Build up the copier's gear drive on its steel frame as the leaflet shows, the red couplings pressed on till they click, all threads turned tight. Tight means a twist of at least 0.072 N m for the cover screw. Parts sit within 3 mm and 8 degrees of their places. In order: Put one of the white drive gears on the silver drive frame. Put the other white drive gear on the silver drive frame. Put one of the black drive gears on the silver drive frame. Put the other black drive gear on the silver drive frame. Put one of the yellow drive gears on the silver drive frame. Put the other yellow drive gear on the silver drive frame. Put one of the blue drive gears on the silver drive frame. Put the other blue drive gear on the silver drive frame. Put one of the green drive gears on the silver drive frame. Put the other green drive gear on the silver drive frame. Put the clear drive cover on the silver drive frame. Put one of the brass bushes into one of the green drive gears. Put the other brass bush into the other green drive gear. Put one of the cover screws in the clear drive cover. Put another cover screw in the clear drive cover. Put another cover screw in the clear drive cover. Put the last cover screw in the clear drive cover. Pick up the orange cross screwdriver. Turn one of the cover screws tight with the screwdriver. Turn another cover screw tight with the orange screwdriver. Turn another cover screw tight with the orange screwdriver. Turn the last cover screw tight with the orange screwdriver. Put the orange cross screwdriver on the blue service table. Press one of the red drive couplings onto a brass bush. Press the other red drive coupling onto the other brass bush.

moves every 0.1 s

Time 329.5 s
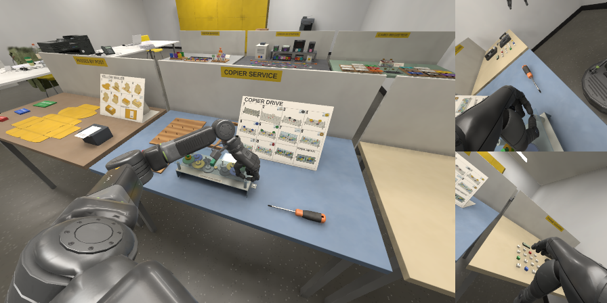C540 R636595247524591535551458575096t515488623i521606624m504606625r487607622l472604602e590588141 L511627360497600501407497538000t518465606i519446608m507456572r491460564l479461558e423587337 E537538

Lm500500497r500500497l501500497
Lm500500497r499500497
Lm500500497l500499498
Lm500500497r500499498
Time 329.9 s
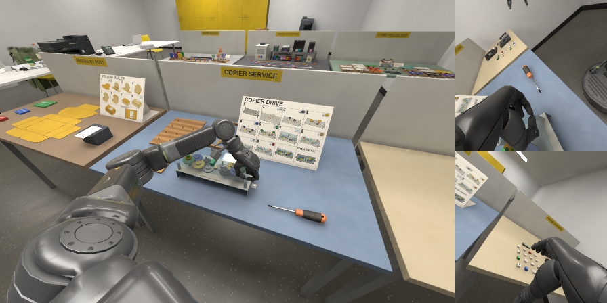C540 R636595247524591535551458575096t515488623i521606624m504606625r487607622l472604602e590588141 L511627360497600501407497538000t518465606i519446608m507456568r490460561l479461555e423587337 E537538

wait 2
Lt500499499i500502499
Lt500501500i500501500m500500501r500501500
Li500499500
Lt500502500i500498500
Lt500503500i500497500
Lt500503500i499497500
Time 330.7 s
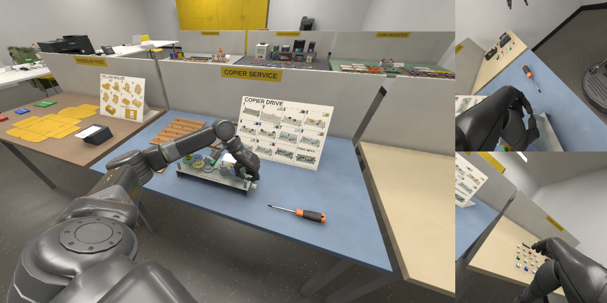C540 R636595247524591535551458575096t515488623i521606624m504606625r487607622l472604602e590588141 L511627360497600501407496538002t518467606i519444608m507456567r491460560l479460554e423587337 E537538

Lt500506501i499492500m500500503r500500502l500500502
Lt500503501m500500505r499499503l500501502
Lt500501500m499500505r500500504l500501503
Lt500499500r500499503
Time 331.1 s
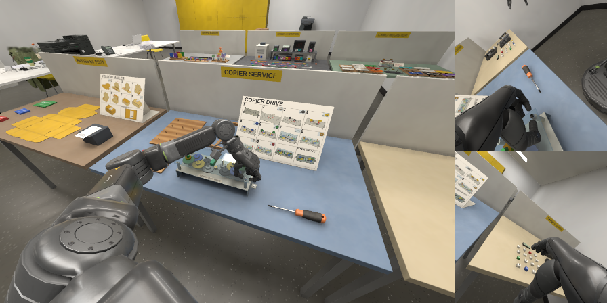C540 R636595247524591535551458575096t515488623i521606624m504606625r487607622l472604602e590588141 L511627360497600501407497538010t518472607i518436608m507456572r490460563l479461557e423587337 E537538

L500499501m500500502r500500502l500500502
L500497501r500500502l500500502
L500494500t500502500i500498500m500500501
L500490500
